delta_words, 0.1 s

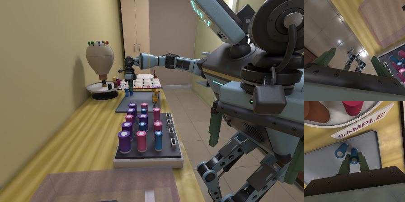R -166 354 1122, -1 100 0, 15 0 99, 24. L 165 194 217, 0 100 0, -69 0 73, 110. Base. Camera 414, -1 38 93, 100 2 0

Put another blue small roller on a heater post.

R up 25 close 4 L right 0 B500500500
